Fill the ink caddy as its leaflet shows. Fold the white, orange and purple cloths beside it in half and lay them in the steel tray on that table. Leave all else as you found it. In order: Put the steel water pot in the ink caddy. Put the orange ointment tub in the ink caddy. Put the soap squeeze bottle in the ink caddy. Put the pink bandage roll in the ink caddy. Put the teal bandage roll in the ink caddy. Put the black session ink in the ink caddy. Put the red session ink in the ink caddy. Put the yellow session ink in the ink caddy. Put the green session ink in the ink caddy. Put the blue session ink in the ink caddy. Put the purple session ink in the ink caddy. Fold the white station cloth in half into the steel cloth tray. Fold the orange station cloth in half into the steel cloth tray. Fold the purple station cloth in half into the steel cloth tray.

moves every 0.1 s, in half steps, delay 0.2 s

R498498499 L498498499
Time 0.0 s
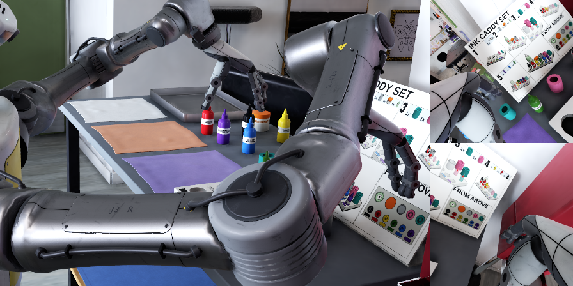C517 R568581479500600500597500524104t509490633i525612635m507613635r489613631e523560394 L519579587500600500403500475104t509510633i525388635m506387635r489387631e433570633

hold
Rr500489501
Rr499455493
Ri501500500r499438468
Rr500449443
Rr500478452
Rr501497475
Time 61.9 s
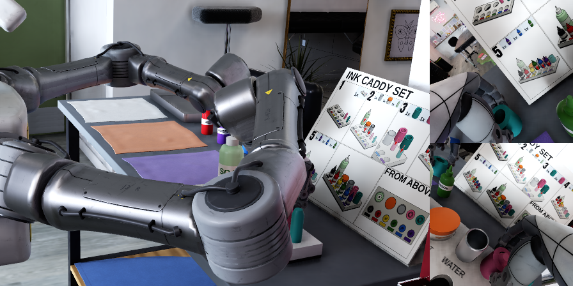C517 R542608516503600499585498553035t514524634i526575635m507576635r489547560e518571416 L542615603500600501409500458036t514476634i526425635m507424635r489453560e447572647

Rt500508499i499496499m500496499 Lt500486497
Rt500500501i500499500m500499500 Lt500486497
Rt500499500i500501500m500501500 Lt500486497
Lt500486497
Rt500500499i500501500m500501500 Lt500486497
Rt500499500i500501500m500501500 Lt500486497
Rt499496500i500506500m500506500 Lt500486497
Rt499492500i500510500m500509500r500498505 Lt500486497
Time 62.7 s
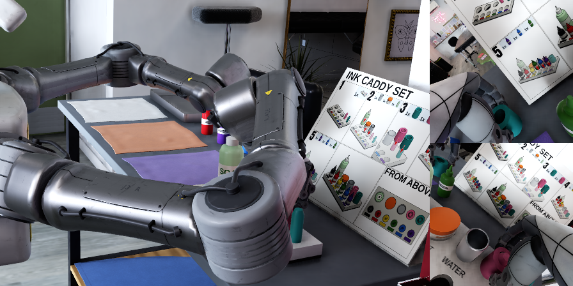C517 R542608516503600499585498553039t514522634i526577635m507577635r489547560e518571416 L542615603500600501409500458036t514476634i526425635m507424635r489453560e447572647

Rt499494500i499508500 Lt500486497
Rr500499506 Lt500486497
Rr500499506 Lt500486497
Lt500486497
Rr500499503 Lt500486497
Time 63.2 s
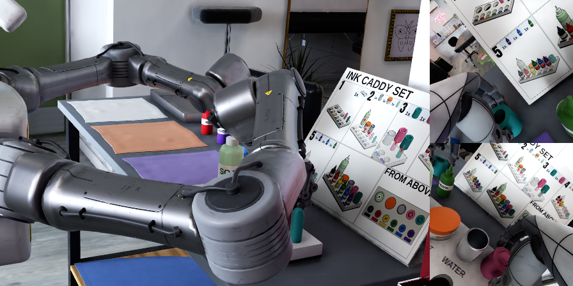C517 R542608516503600499585498553055t513515634i526586635m507587635r489545567e518571416 L542615603500600501409500458036t514476634i526425635m507424635r489453560e447572647

Lt500486497
Lt500486497
Lt500486497
Lt500486497
R497494500 Lt500486497
R497486500 Lt500486497
R497472500 Lt500486497
R497458500 Lt500486497
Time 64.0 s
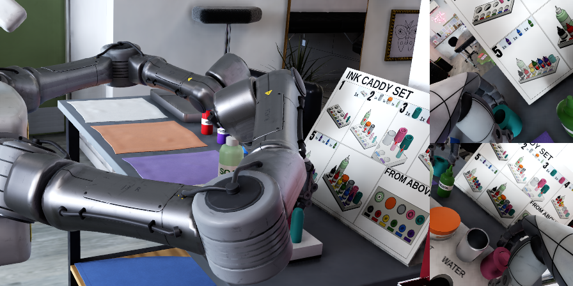C517 R541608516503600499585498553056t513515634i525586635m507587635r489544571e518571416 L542615603500600501409500458036t514476634i526425635m507424635r489453560e447572647

R498444499 Lt500486497
R499434492 Lt500486497
R503434472500504500500 Lt500486497
R511446443500508500500 Lt500486497
R516460419500512500500 Lt500486497
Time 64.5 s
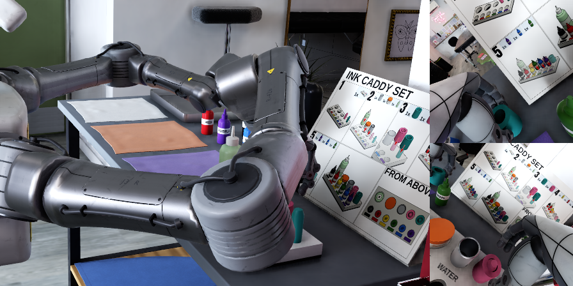C517 R542597515503600500585498553056t513515634i525586635m507587635r489544571e518567417 L542615603500600501409500458036t514476634i526425635m507424635r489453560e447572647

R516474409500514500500 Lt500486497
R517480408499514502500 Lt500486497
R517482408499514502500 Lt500486497
R517482408500514503500 Lt500486497
R517482408502514501500 Lt500486497
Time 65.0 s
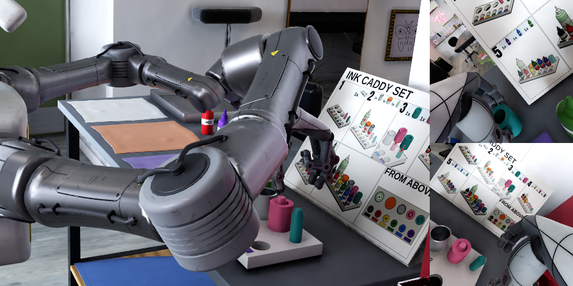C517 R546587493502600499590498543056t513515634i525586635m507587635r489544571e500558399 L542615603500600501409500458036t514476634i526425635m507424635r489453560e446572647

R516484406500514500500 Lt500486497
R516484406499514502500 Lt500486497
R518482410499514502500 Lt500486497
R517482418500512500500 Lt500486497
R514486425500512500500e451480488 Lt500486497
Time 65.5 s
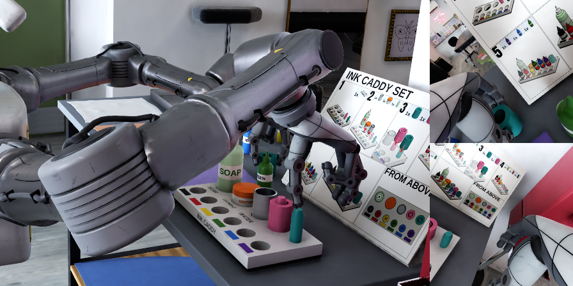C517 R551583468501600500595499532056t513515634i525586635m507587635r489544571e478548389 L541615603500600501409500458036t514476634i526425635m507424635r489453560e446572647

R511488436500510500500 Lt500486497
R509490449500508500500 Lt500486497
R506490459500506500500 Lt500486497
R503492470 Lt500486497
R501494478500504500500 Lt500486497
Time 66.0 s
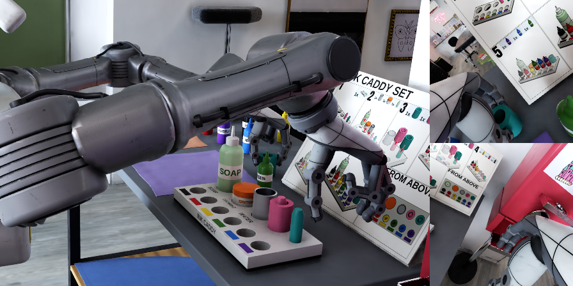C517 R555580452500600500597500524056t513515634i525586635m507587635r489544571e468543387 L542615603500600501409500458036t514476634i526425635m507424635r489453560e446572647

R500496487 Lt500486497
Lt500486497
Lt500486497
Lt500486497
Lt500486497
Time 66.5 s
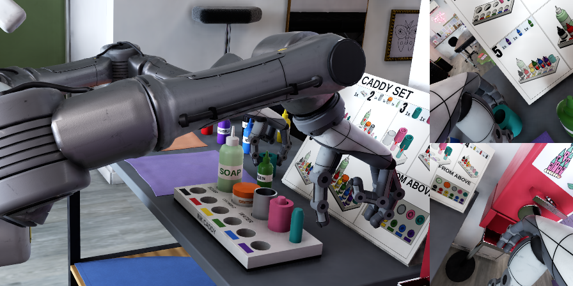C517 R556579447500600500598500521056t513515634i525586635m507587635r489544571e465542386 L542615603500600501409500458036t514476634i526425635m507424635r489453560e446572647

L497494500t500486497
L497484500t500486497i499508498
L497470500t500486497
L497458500t500486497e501474496
L498444499t500486497e499464494
L498428496t500485497e503458490
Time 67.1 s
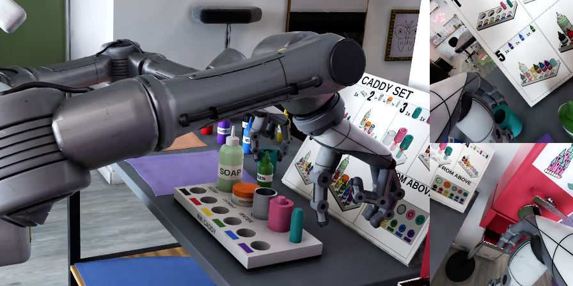C517 R556579447500600500598500521056t513515634i525586635m507587635r489544571e465542386 L542610603500600500409500458036t514476634i526425635m507424635r489453560e446569646

L496422482500504500500t500485497e506458485
L496424459500510500500t500485497
L494434438500514500500t500484497i499509498m500507498
L495444424500516500500t500484497
L498454416500516500500t500483496
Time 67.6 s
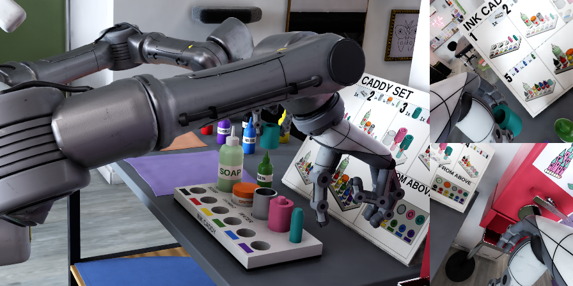C517 R556579447500600500598500521056t513515634i525586635m507587635r489544571e465542386 L541594597500600500407500463036t514476634i526425635m507424635r489453560e447561644

L505464414500516500500t500483496
L511474413499516502500t500483496
L518484410497516500500t500483496m500508498e542486444
L520492410498514499500t500483496i498510498e542488441
L523496410500512497500t500483496
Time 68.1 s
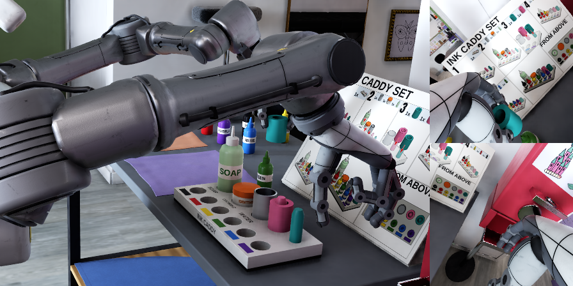C517 R556579447500600500598500521056t513515634i525586635m507587635r489544571e466542386 L544584572499600500403499478035t514476634i526425635m507424635r489453560e458553630

L523498410498512499500t500483496
L522498408498512499500t500482496
L514500408500512500500t500482496
L509502409501512498500t500483496
L503502407500510497500t500483496e527496435
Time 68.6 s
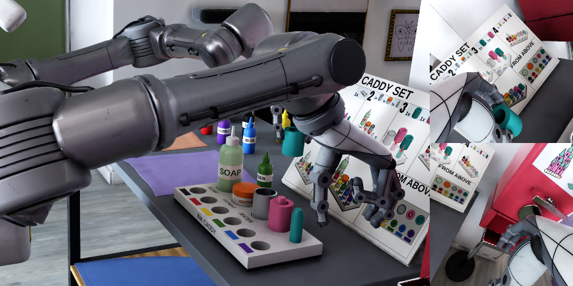C517 R556579447500600500598500521056t513515634i525586635m507587635r489544571e466542386 L550584549499600500401499488035t514476634i526425636m507424635r489453560e468552613

L497504408500510497500t500483496e524496435
L491502406498510499500t500482496e522494431
L488504406498510499500t500482496
L489504409498508499500t500483496
L489504414498508499500t500483496
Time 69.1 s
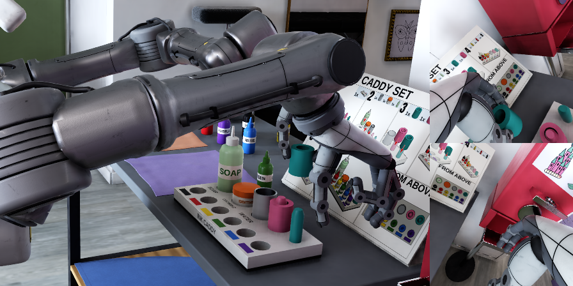C517 R556579447500600500598500521056t513515634i525586635m507587635r489544571e466542386 L550585524500600500400500498035t514476634i526425636m507424635r489453560e474551596

L489504424498508499500t500483496
L488504433500506500500t500482496
L492510451500504500500t500482496
L493520470t500483496
L497524488500502497500t500483496
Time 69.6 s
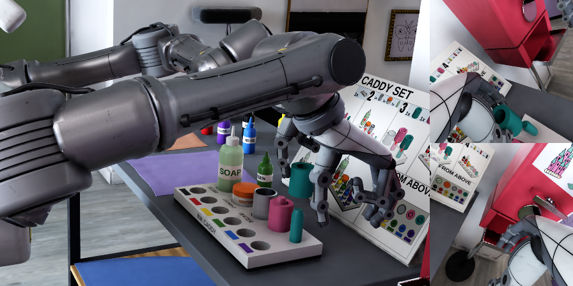C517 R556579447500600500598500521056t513515634i525586635m507587635r489544571e466542386 L548587505499600500400499503035t514476634i526425636m507424635r489453560e477551582

L497518498t500483496
L497510500t500483496
Lt500483496
Lt500483496
Lt500483496
